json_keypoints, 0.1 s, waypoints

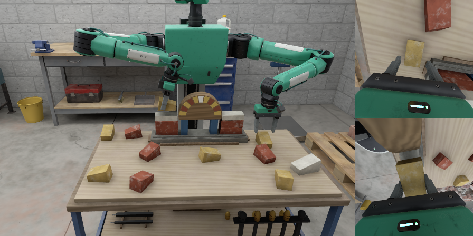R 401 -173 200, 0 -26 -97, 100 -1 0, 52. L 463 293 93, -1 0 -100, 0 -100 0, 70. Base. Camera 1513 -155 661, -90 4 -43, 4 100 0
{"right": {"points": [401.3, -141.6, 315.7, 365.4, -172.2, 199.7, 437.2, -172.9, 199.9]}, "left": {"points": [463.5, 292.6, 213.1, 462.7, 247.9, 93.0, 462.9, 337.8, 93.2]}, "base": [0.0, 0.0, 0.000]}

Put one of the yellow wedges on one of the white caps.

{"right": {"points": [401.3, -137.6, 305.9, 370.7, -168.1, 189.8, 432.2, -168.2, 189.9]}, "left": {"points": [463.9, 293.1, 189.5, 463.0, 248.4, 69.4, 463.2, 338.3, 69.6]}, "base": [-0.2, 0.2, 0.000]}
